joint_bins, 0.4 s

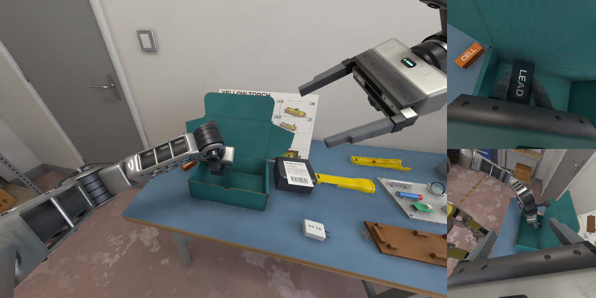R joints 70 38 -29 104 -67 89 -51, 406 -81 1144, -2 83 -55, 87 28 40, 110. L joints 57 32 -59 107 -146 93 61, 529 132 880, 56 4 -83, 6 -100 0, 44. Torso joints 353. Base. Camera 125 20 1242, 79 19 -58, 23 -97 0

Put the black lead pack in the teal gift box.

128 128 128 128 128 128 128 255 116 128 121 120 116 111 130 79 128 128 128 128
